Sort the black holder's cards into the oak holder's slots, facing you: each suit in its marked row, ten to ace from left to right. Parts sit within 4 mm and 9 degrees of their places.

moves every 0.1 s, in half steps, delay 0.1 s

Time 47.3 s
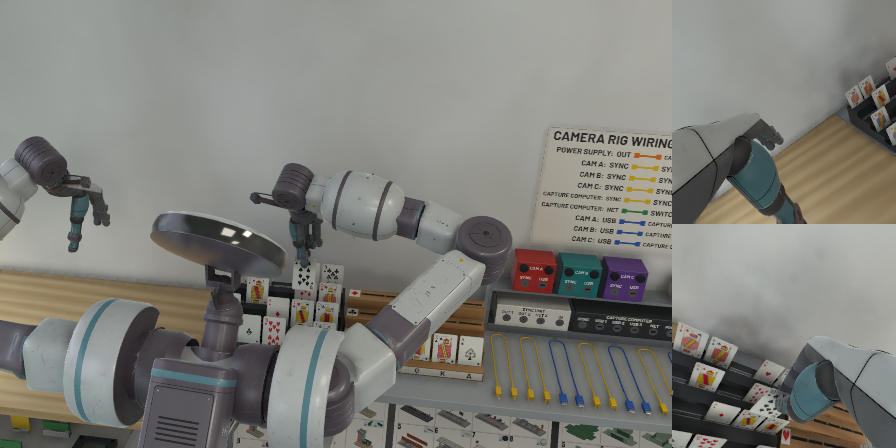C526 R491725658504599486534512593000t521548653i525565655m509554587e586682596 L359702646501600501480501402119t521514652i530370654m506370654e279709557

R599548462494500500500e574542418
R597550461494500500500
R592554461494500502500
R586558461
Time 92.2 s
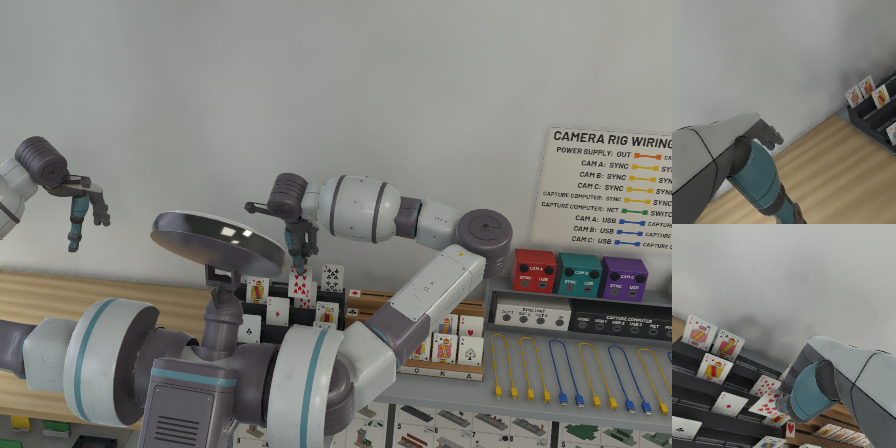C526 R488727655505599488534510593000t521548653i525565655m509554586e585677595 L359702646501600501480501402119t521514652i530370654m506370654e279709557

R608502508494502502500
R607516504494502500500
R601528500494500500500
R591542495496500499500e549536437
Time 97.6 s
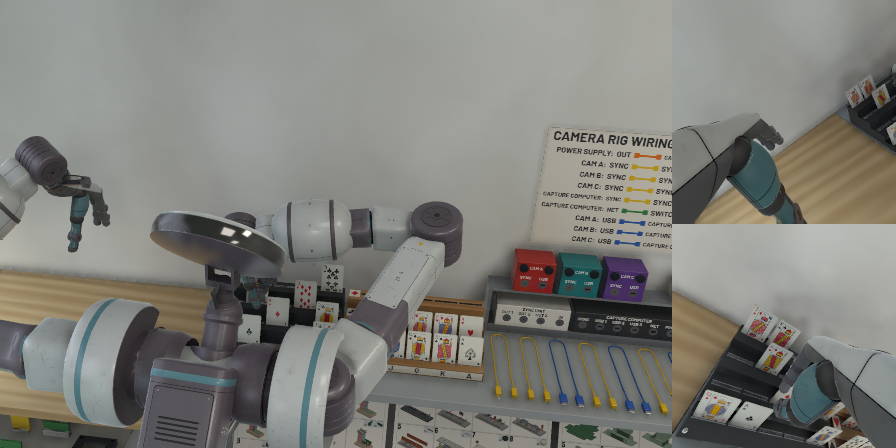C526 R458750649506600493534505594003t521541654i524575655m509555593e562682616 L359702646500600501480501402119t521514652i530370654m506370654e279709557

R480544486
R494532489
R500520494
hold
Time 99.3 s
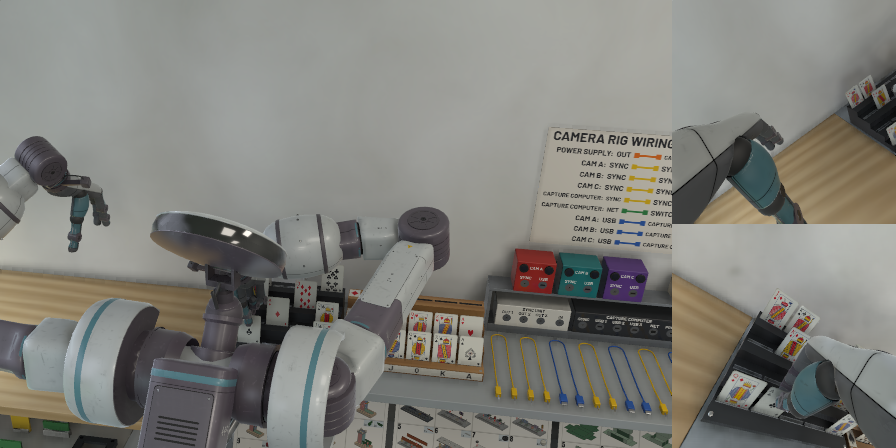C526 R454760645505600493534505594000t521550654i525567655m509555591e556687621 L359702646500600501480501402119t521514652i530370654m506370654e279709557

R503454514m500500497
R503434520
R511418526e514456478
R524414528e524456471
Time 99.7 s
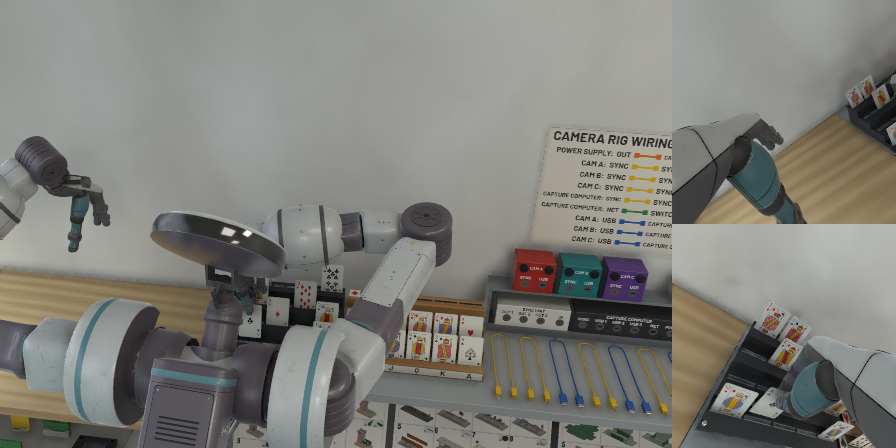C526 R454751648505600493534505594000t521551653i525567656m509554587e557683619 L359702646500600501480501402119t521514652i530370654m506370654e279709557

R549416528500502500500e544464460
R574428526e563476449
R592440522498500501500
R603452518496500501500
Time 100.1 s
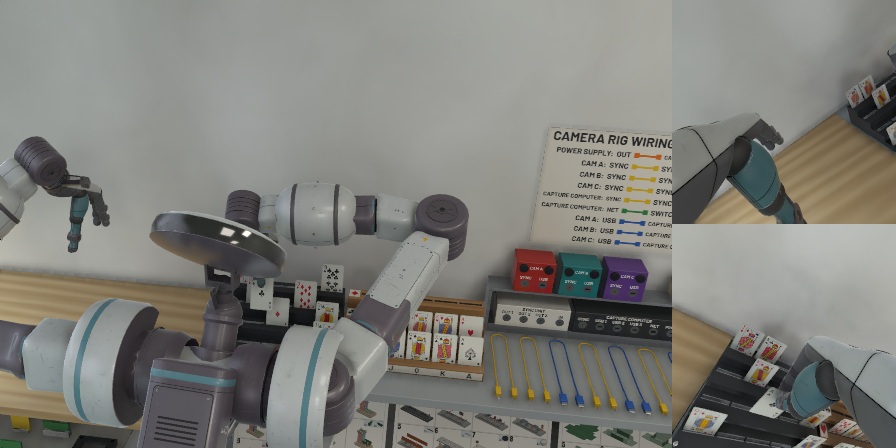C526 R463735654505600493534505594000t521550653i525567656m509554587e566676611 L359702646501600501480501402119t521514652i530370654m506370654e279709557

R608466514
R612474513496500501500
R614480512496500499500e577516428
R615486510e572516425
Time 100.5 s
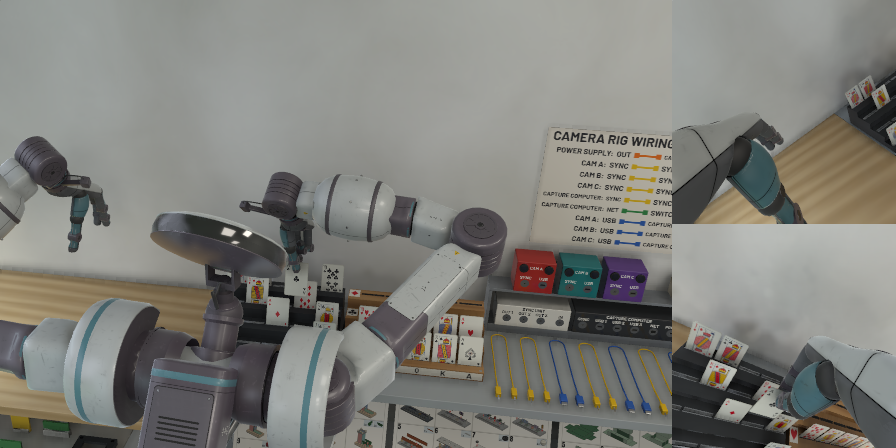C526 R486726657504599490534508594000t521550653i525567656m509554587e583678597 L359702646501600501480501402119t521514652i530370654m506370654e279709557

R614490508496502499500e568522426
R614494506e561526429
R614496506496500499500e558528428
R616500505496500499500e552526428
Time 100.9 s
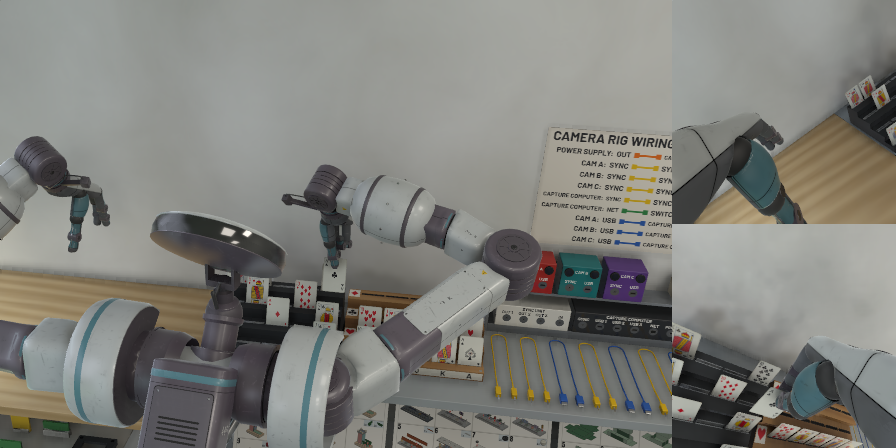C526 R510724659504599487535510593000t521550653i525567656m509554587e597682581 L359702646501600501480501402119t521514652i530370654m506370654e279709557

R616504505496500499500
R615506504496500501500
R614508502496500501500
R616510501e533526434
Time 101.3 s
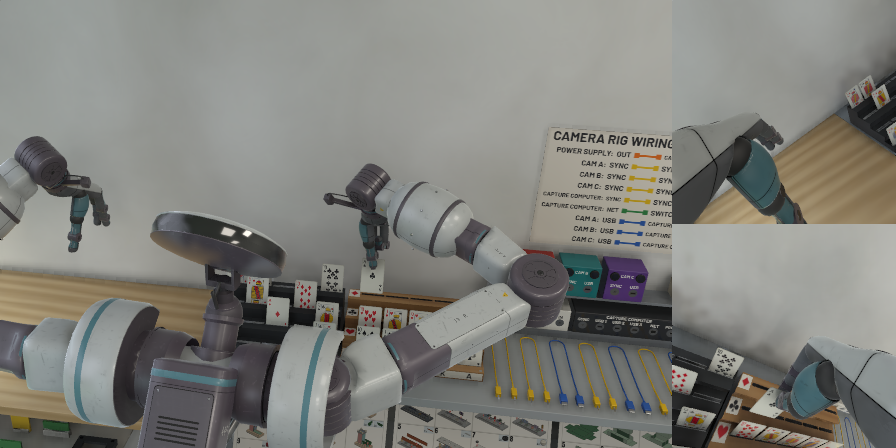C526 R534724660504599484534514593000t521550653i525567656m509554587e608689567 L359702646501600501480501402119t521514652i530370654m506370654e279709557

R616512501497500499500e528522438
R614514500497500499500e525522441
R613518498497502499500
R613522498498502501500
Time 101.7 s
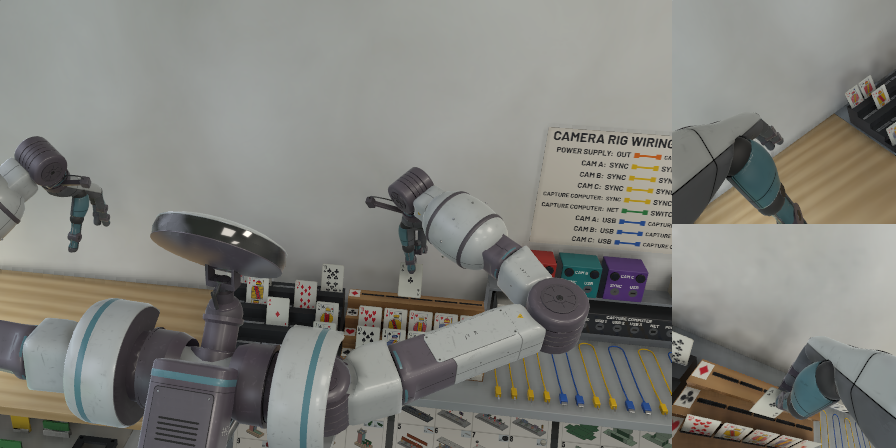C526 R558727660504598482534516593000t521550653i525567656m509554587e614694553 L359702646501600501480501402119t521514652i530370654m506370654e279709557

R611526497498500501500
R606526496
R593528494499500498500e511518458
R578530493e509512463
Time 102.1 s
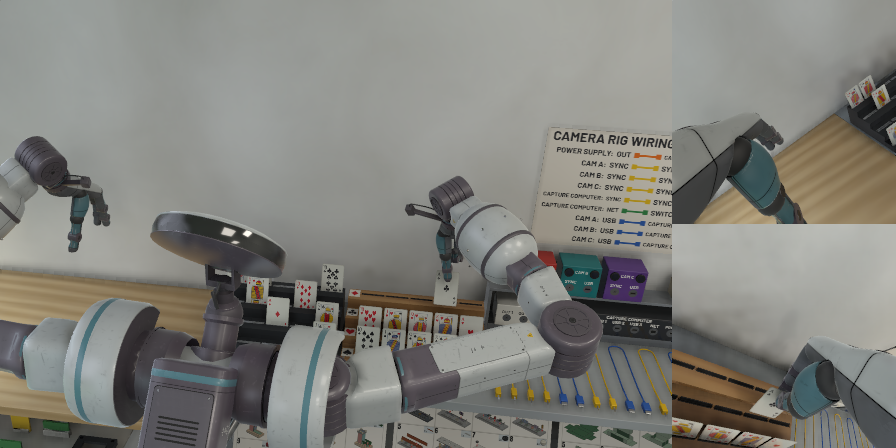C526 R581732659503598480535518592000t521550653i525567656m509554587e618700543 L359702646501600501480501402119t521514652i530370654m506370654e279709557

R557528494
R542528492
R523526492
R511518494
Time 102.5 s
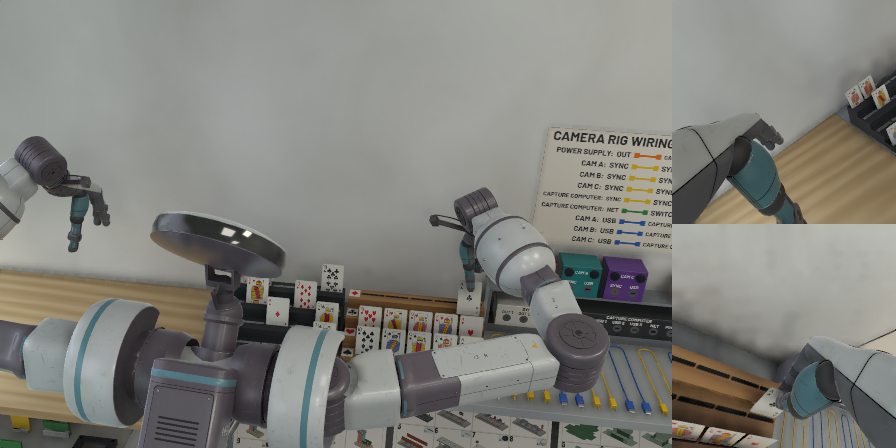C526 R595738658503598480535518592000t521550653i525567656m509554587e619703537 L359702646501600501480501402119t521514652i530370654m506370654e279709557

hold
R500502500
hold
hold
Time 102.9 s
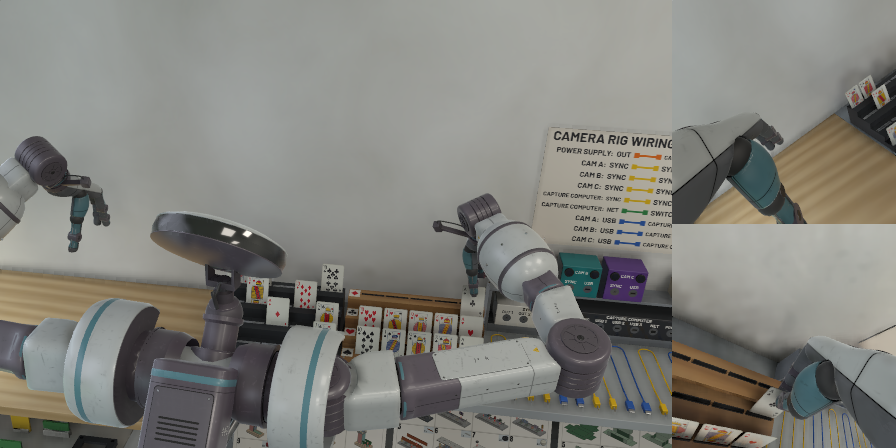C526 R596740657504598480535518592000t521550653i525567656m509554587e620704535 L359702646501600501480501402119t521514652i530370654m506370654e279709557

R499502496504498501500
R497502492508496499500
R497506492
R498512494
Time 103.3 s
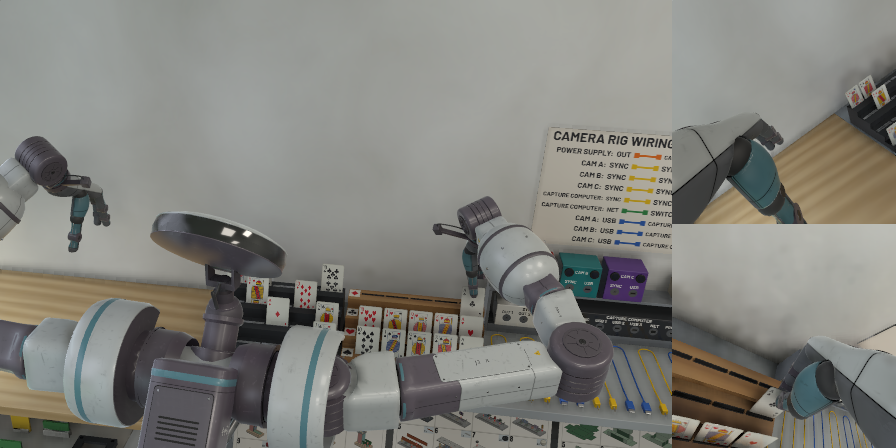C526 R596741656504599483533514593000t521550653i525567656m509554587e620705533 L359702646501600501480501402119t521514652i530370654m506370654e279709557

R498520494
R500522494
R500520494
R500518494503500501500
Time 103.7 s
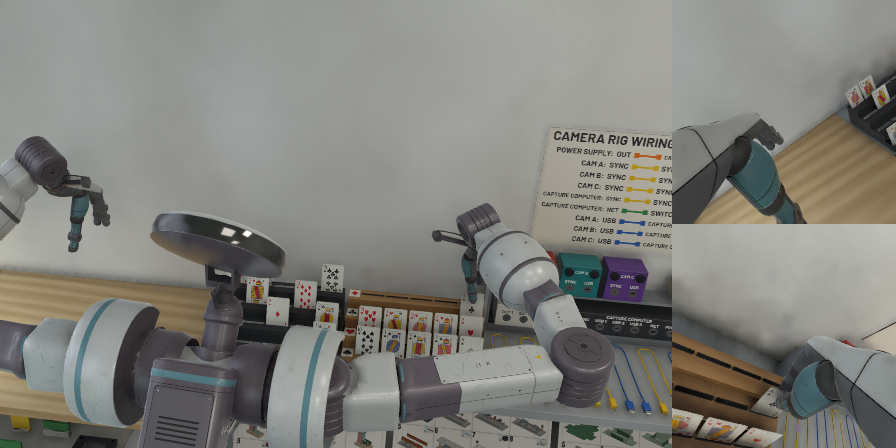C526 R596745655504599483533514593000t521550653i525567656m509554587e620706531 L359702646501600501480501402119t521514652i530370654m506370654e279709557

hold
R499504498500500500500
hold
hold
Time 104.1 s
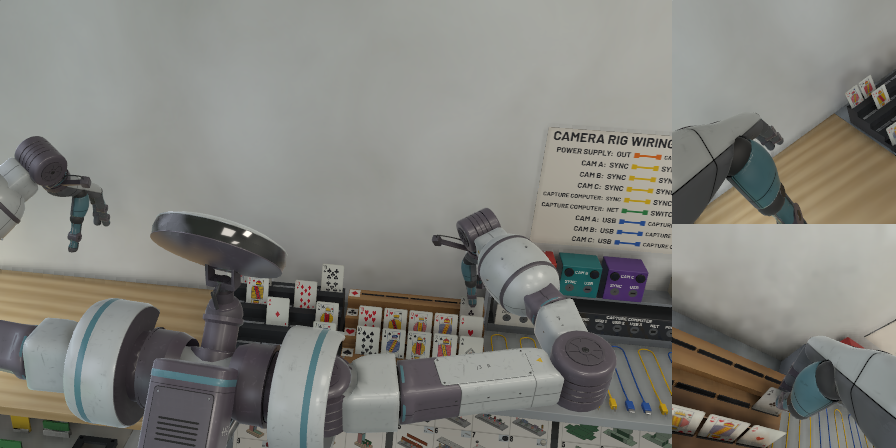C526 R595746655504599484533514593000t521551653i525567656m509554587e620707530 L359702646500600501480501402119t521514652i530370654m506370654e279709557

R502502499t501503500i500496499m500500499
Rt500501500i500499500m500500499
Rt500499500i500501500m500500501
R500502500m500500501
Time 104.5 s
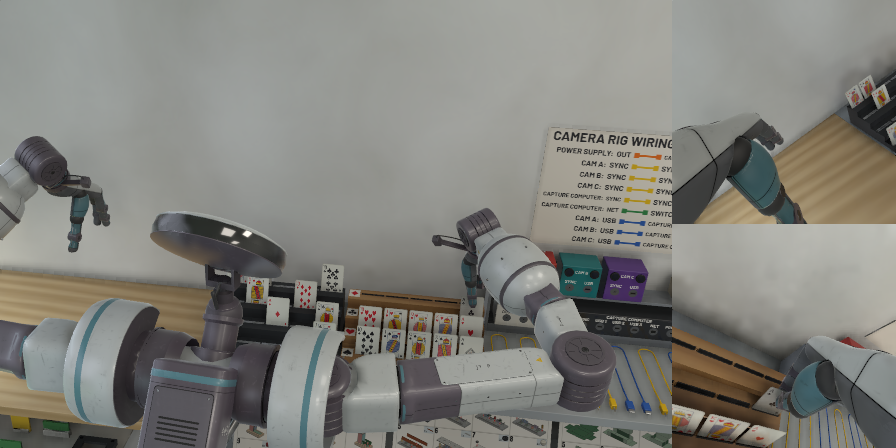C526 R596747655504599484533514593000t521550654i525568656m509554586e620707530 L359702646500600501480501402119t521514652i530370654m506370654e279709557

Rt500499499i500503500
hold
R500498500t501498499i499511501
R501494502t501494500i499509499m500500502
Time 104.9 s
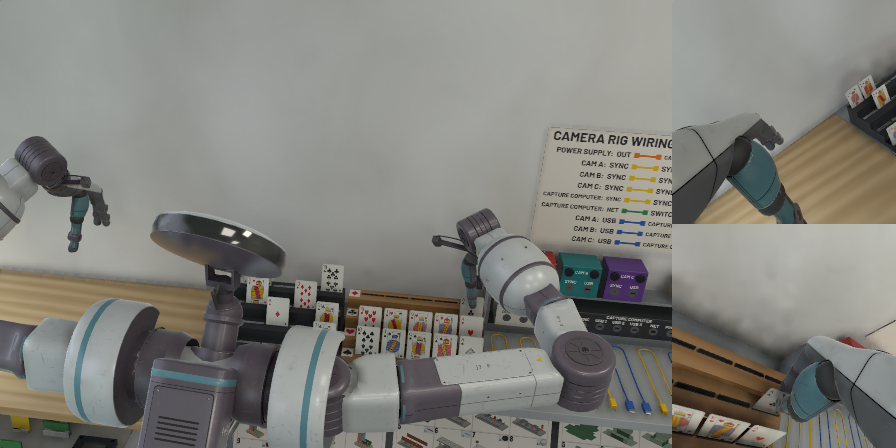C526 R596747655504599484533514593000t521547653i525566655m509554587e620707530 L359702646500600501480501402119t521514652i530370654m506370654e279709557

R499484504t501492500i498514499m500500504
R499476509t500495500i499507498m500500504
R487468513i500502500m500500503
R470466518
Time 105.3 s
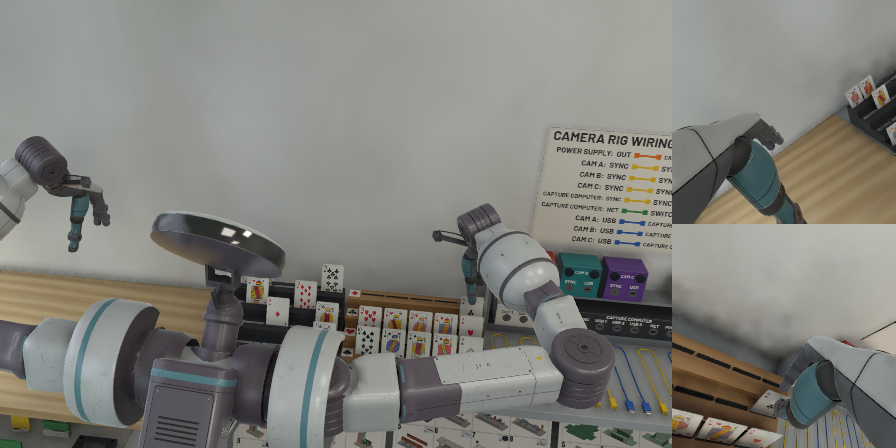C526 R596743656504599484533514593005t522541653i524578655m509554591e620706531 L359702646500600501480501402119t521514652i530370654m506370654e279709557

R443464524e491476543
R420466527i500499500m500500501e489472550
R402470529e485472562
R395476527502500499500e482474565
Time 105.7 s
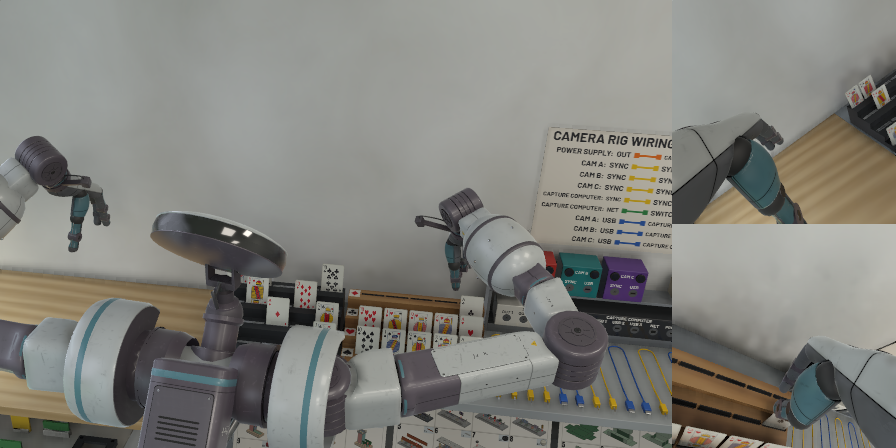C526 R582736661504599484533514593004t522541653i524576655m509554592e619702539 L359702646500600501480501402119t521514652i530370654m506370654e279709557

R393478527
R393482526502500499500
R391486526
R391488526502500499500e471474571
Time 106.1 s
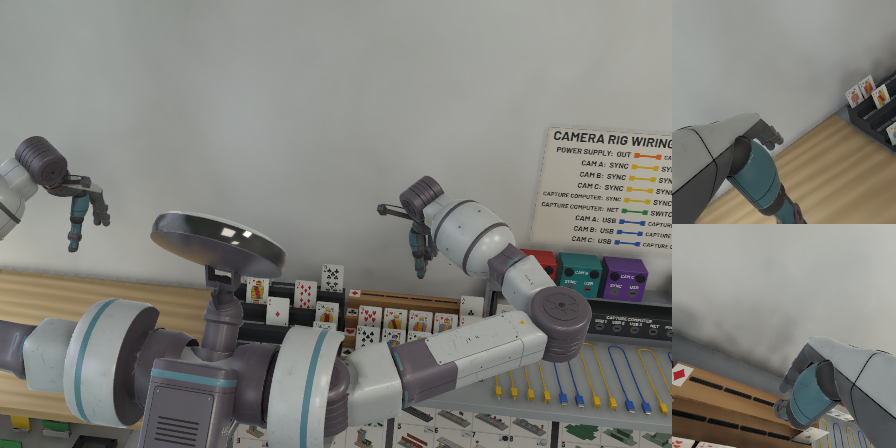C526 R560732666505599486533512593004t522541653i524575655m509554593e615697553 L359702646500600501480501402119t521514652i530370654m506370654e279709558

R390490524504500501500e464470573
R390488524t500501500e462474574
R391492522502500499500e458476575
R390492524504500499500e452476577
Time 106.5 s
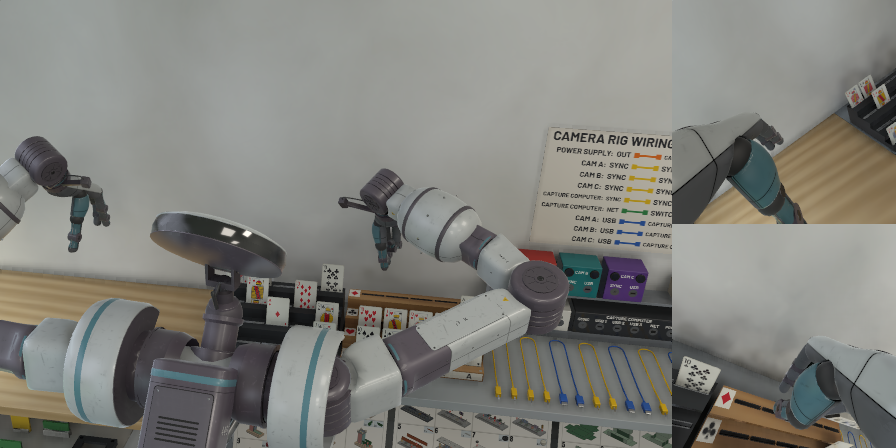C526 R537730671505599488534510594003t522541653i524575655m509554593e607692569 L359702646500600501480501402119t521514652i530370654m506370654e279709557

R390494524e449472574
R389496522504500501500
R389496522
R391498520504500501500
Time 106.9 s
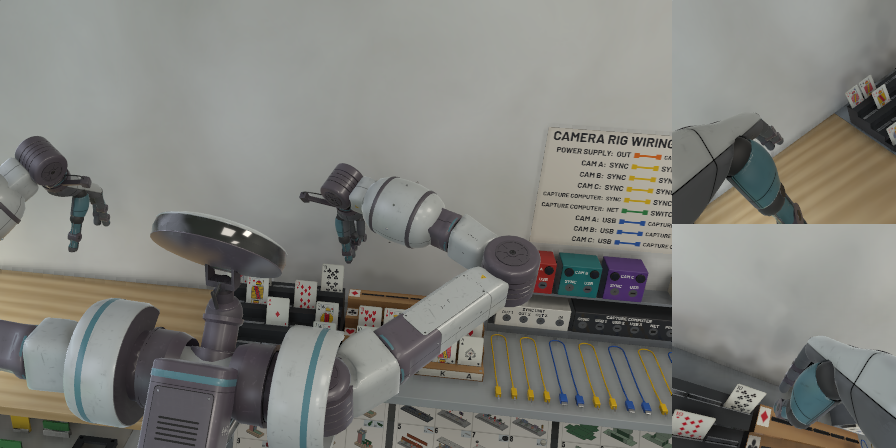C526 R514729676505599490534507594003t522542653i524575655m509554593e596686585 L359702646500600501480501402119t521514652i530370654m506370654e279709558

R391500520
R389502521e426478569
R389504521502500499500
R389504521
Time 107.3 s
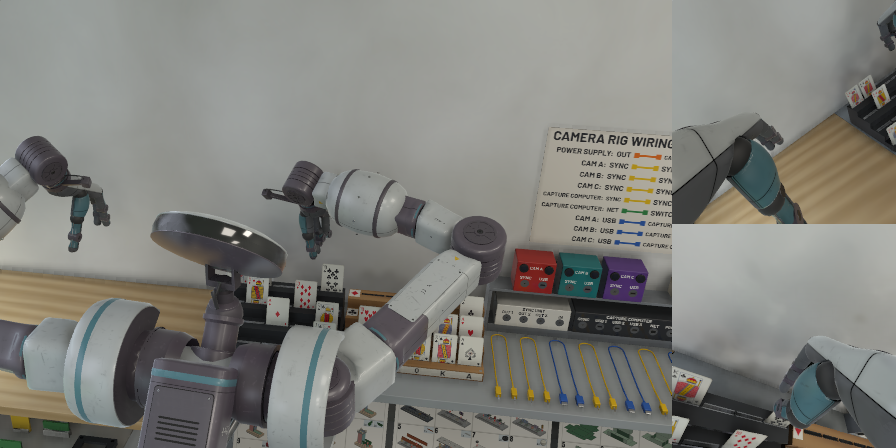C526 R491729680505600491534506594003t522542653i524575655m509554593e582683600 L359702646500600501480501402119t521514652i530370654m506370654e279709557

R392510517502500499500
R398514515
R411518511503500501500
R426522506
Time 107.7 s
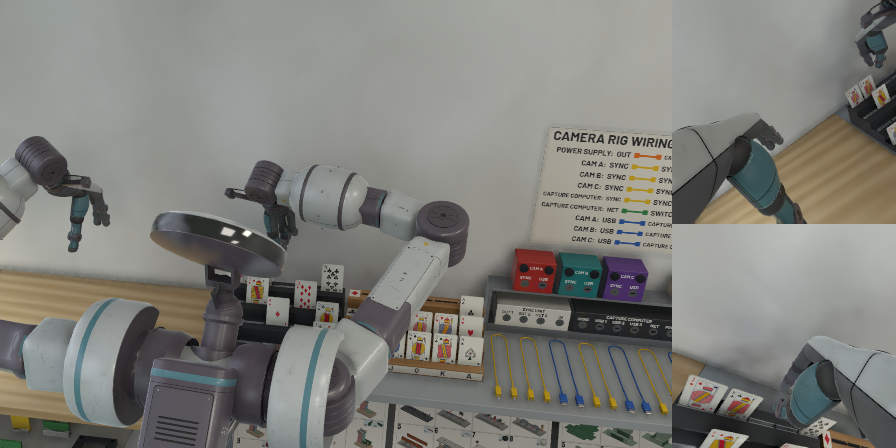C526 R468731684506600492534505594003t522542653i524575655m509554593e564680613 L359702646500600501480501402119t521514652i530370654m506370654e279709557

R448526501e461504523
R467530496e475504515
R486524496
R496518495
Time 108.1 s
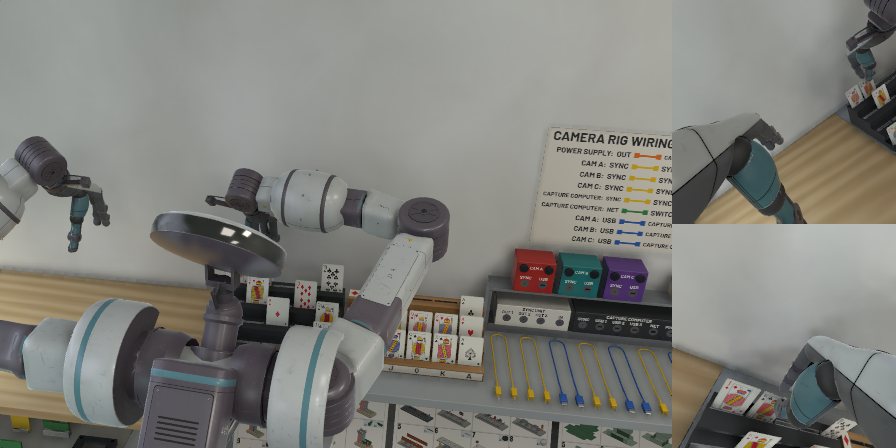C526 R458737684505600493534505594003t522542653i524575655m509554593e555681619 L359702646500600501480501402119t521514652i530370654m506370654e279709557

hold
hold
hold
hold
R499504498i500498500
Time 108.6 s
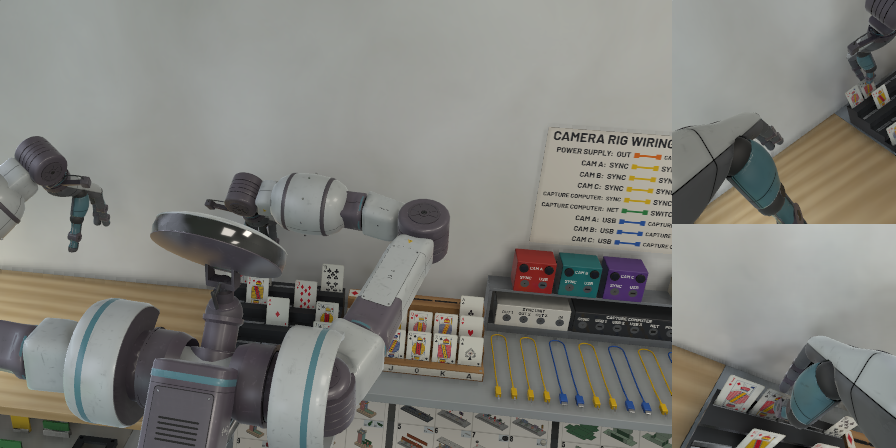C526 R458738683505600493534505594003t522542653i524575655m509554593e555682620 L359702646500600501480501402119t521514652i530370654m506370654e279709557

R499508496t500503500i500495500
R500508494i500495500
R501506496t500503500i501494500
Rt500503500i501494500
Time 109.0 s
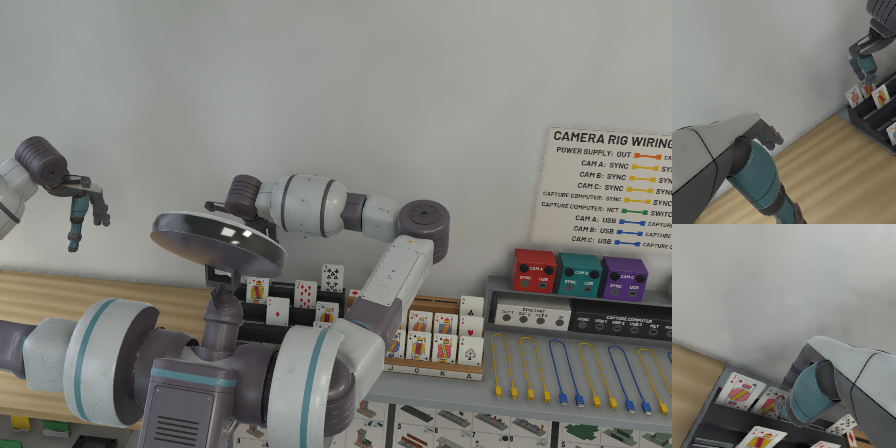C526 R458739682505600493534505594000t522544653i524571655m509554593e555683620 L359702646500600501480501402119t521514652i530370654m506370654e279709557

Rt500503501i501495500
Rt499503501
Rt499504500
R499490503t500502499i500497499
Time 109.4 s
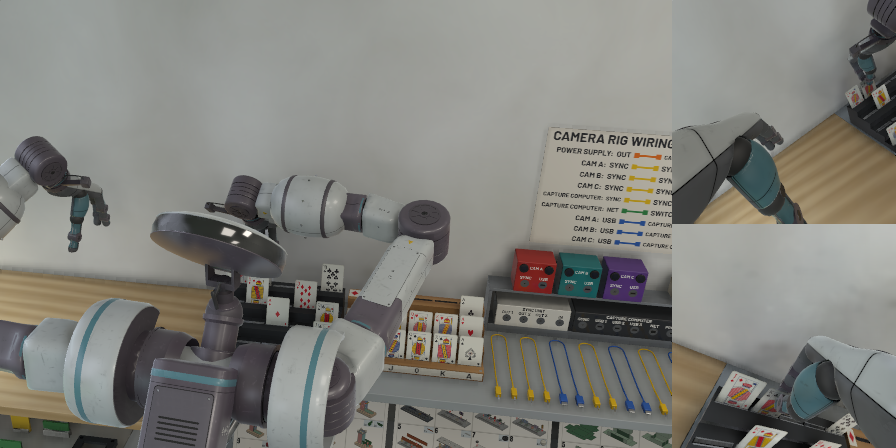C526 R458739682505600493534505594000t521547654i525566656m509554593e555683620 L359702646500600501480501402119t521514652i530370654m506370654e279709557

R500478506t501503499i501495499m500500498
R504458511m500500496
R510440518t501504499
R525428519i500497499m500500497
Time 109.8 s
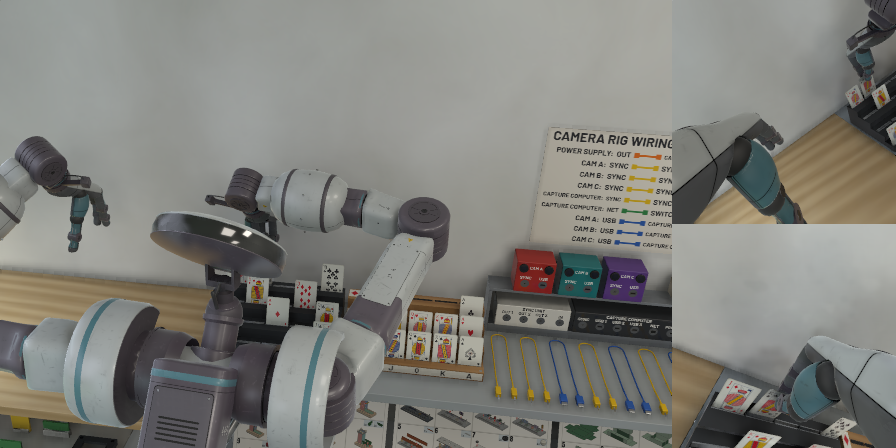C526 R459733684505600493534505594000t521547654i526563655m509554590e555681619 L359702646500600501480501402119t521514652i530370654m506370654e279709557

R545428514m500500497
R570436506
R591446501498500501500
R603462493
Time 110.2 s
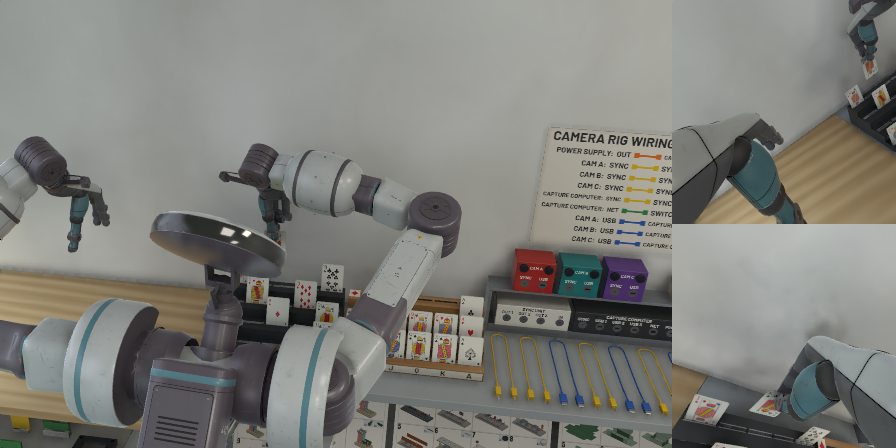C526 R469719687505600493534505594000t521547654i525563655m509554587e560676615 L359702646501600501480501402119t521514652i530370654m506370654e279709557

R608472489496500499500
R609484485496500499500e572504444
R608492483496500499500e573506440
R609498480496500501500
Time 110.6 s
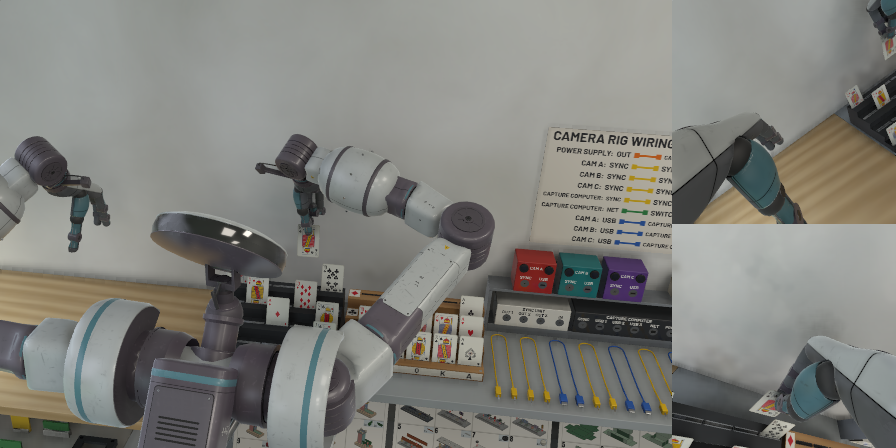C526 R492714684505599491534507594000t521547654i525563655m509554586e575676604 L359702646501600501480501402119t521514652i530370654m506370654e279709557

R609502478494502502500
R609506478494502500500
R609510478494500500500
R608514476e558524434
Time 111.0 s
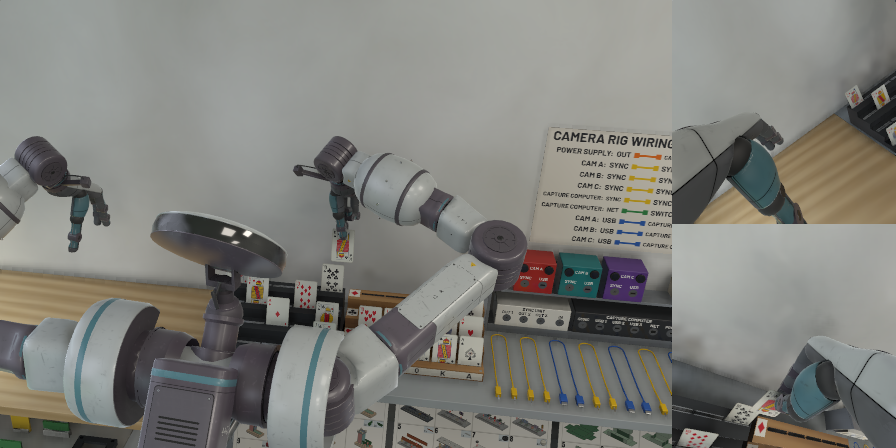C526 R515715680504599487535510593000t521547654i525563655m509554586e590680591 L359702646501600501480501402119t521514652i530370654m506370654e279709557

R607516474496500499500e555522431
R607518473494502500500e552524430
R605522473e547530433
R606524475496500499500e546530430
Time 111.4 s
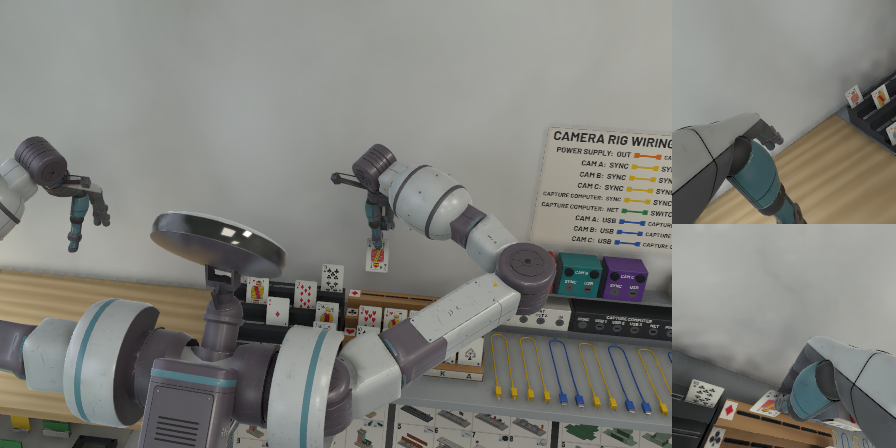C526 R537718674504599484535514593000t521547654i525563655m509554586e602686576 L359702646501600501480501402119t521514652i530370654m506370654e279709557

R605526473496500499500e540528432
R602530472496500501500
R600534471496500501500
R597538469
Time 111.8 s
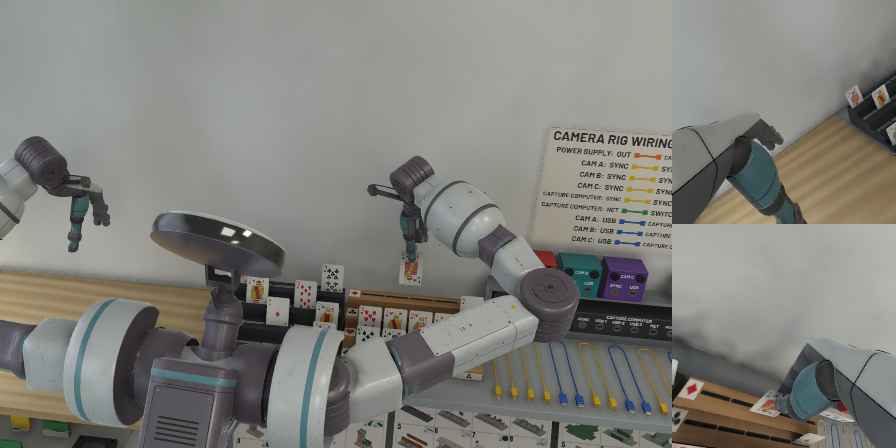C526 R559724668503598481535516592000t521547654i525563655m509554586e610692562 L359702646501600501480501402119t521514652i530370654m506370654e279709557

R589540470
R575542471
R559542474
R535540480e511514463
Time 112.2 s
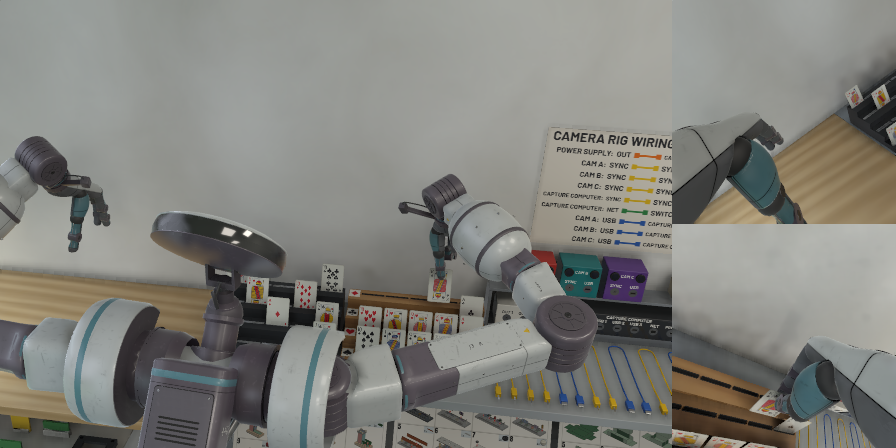C526 R577732662503598481534517592000t521547654i525563655m509554586e616700549 L359702646501600501480501402119t521514652i530370654m506370654e279709557

R516538486
R503528491499500498500
R500520494
R499510498
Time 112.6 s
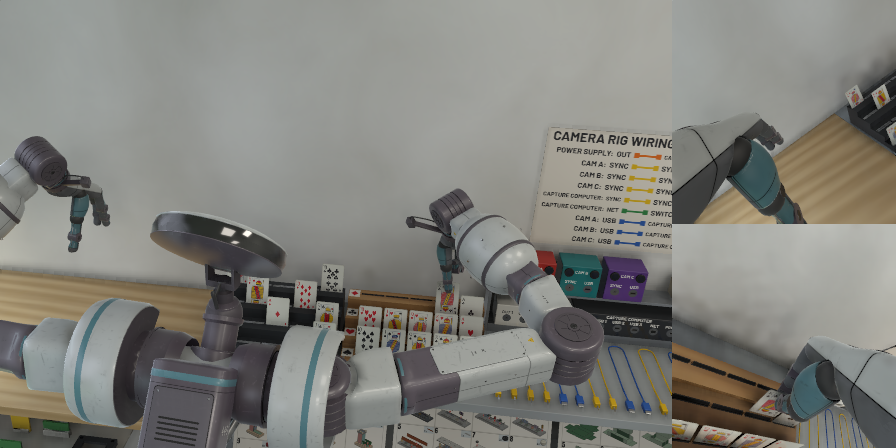C526 R580739659504598480535517592000t521547654i525563655m509554586e618702543 L359702646501600501480501402119t521514652i530370654m506370654e279709557

hold
hold
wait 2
R501502502497502503500
R503506501493502504500
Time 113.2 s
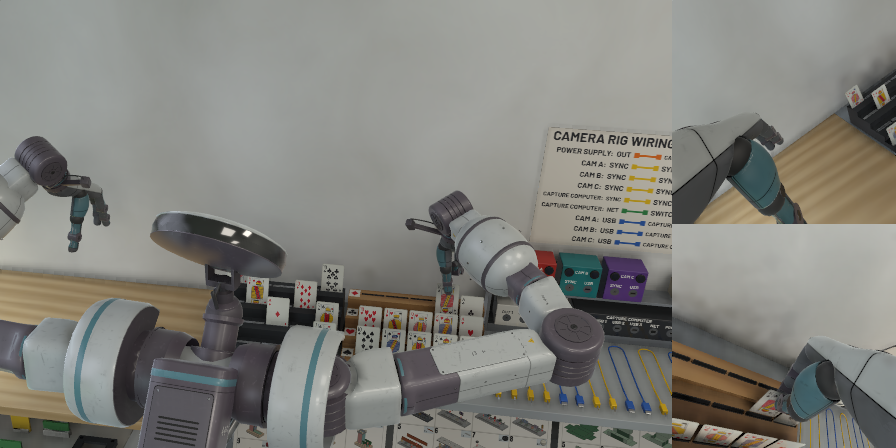C526 R580740659504598480535517592000t521547654i525563655m509554586e618703542 L359702646500600501480501402119t521514652i530370654m506370654e279709557

R503512501
R501516497
R500518494
R499520492
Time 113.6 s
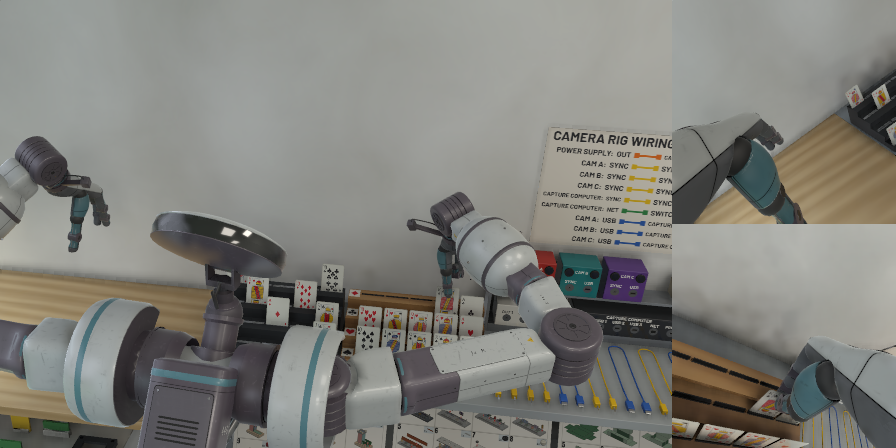C526 R580743659502597477535521591000t521547654i525563655m509554586e618703543 L359702646500600501480501402119t521514652i530370654m506370654e279709557

R497522492
R498520494
hold
hold
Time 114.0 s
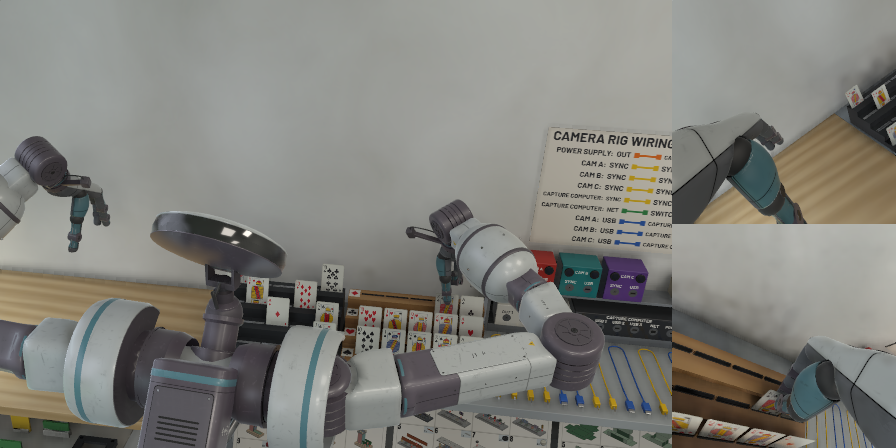C526 R580747658502597477535521591000t521547654i525563655m509554586e618705542 L359702646500600501480501402119t521514652i530370654m506370654e279709557

hold
R500502500t501504499i500499500
Rt500501500
Rt500499500i500501500
R502502499
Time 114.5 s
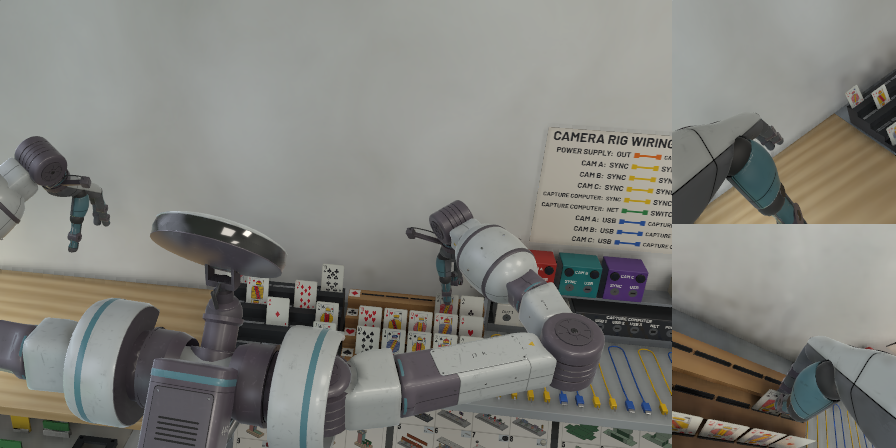C526 R580747658502597477535521591000t521547654i525564655m509554586e619705541 L359702646500600501480501402119t521514652i530370654m506370654e279709557

Rt500499500
Rt500499500i500501501
R500498500t500497500i499503501
R498494501t500494499i499507500m500500502
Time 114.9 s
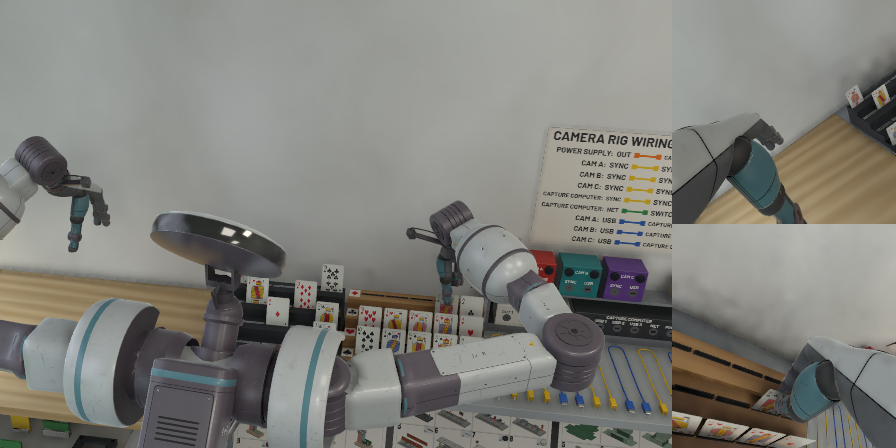C526 R580747657502597477535521591000t521545654i525565655m509554586e619705541 L359702646500600501480501402119t521514652i530370654m506370654e279709557

R499486504t501493500i499510500m500500504
R498476507t500496500i499508500m500500505
R489468510t500499500i499504500
R470462512t500502500m500501502e492480526
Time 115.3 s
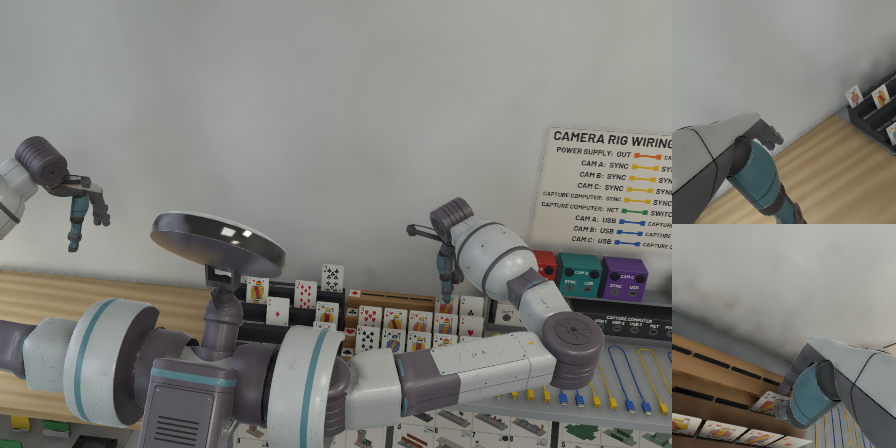C526 R580745658502597477535521591005t521539654i524574655m509554590e618704542 L359702646500600501480501402119t521514652i530370654m506370654e279709557

R442462511e489476535
R418466507502500499500t500502500e486474541
R398476505506500498500e485476543
R391482501508500497500
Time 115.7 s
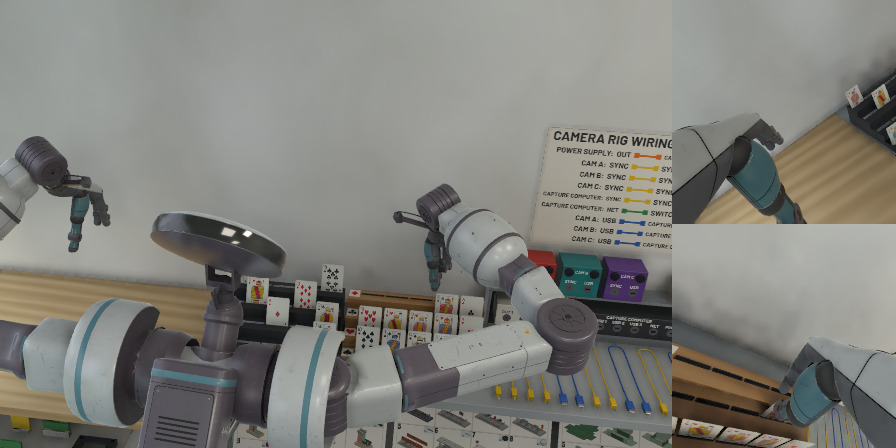C526 R569737660502598478535520591004t521540654i524575655m509555592e616700549 L359702646500600501480501402119t521514652i530370654m506370654e279709557

R387490498508498497500
R387494498508498499500m499500501
R387500496508498499500e476482554
R388506493508498499500e472478556
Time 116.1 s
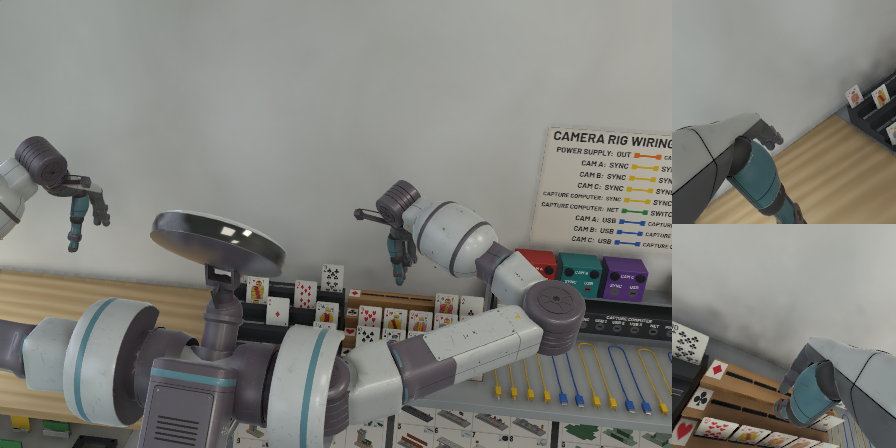C526 R546734660504599484535514593003t521541653i524575655m509555592e612696559 L359702646500600501480501402119t521514652i530370654m506370654e279709557

R387510491508500499500
R389516489508500499500
R394526487506500500500
R404534486506498498500e462492563
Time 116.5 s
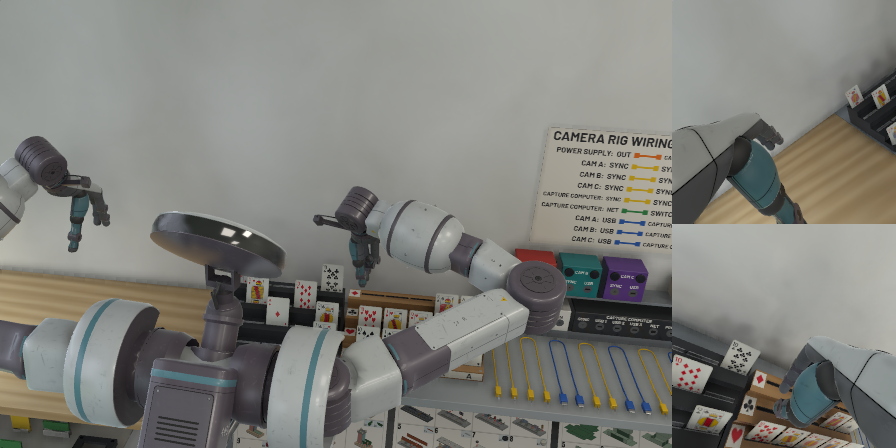C526 R523736659505599490535507594003t521541653i524575655m508555593e606693572 L359702646500600501480501402119t521514652i530370654m506370654e279709558

R421542484e467496553
R439546482
R463548483
R481542487501500502500
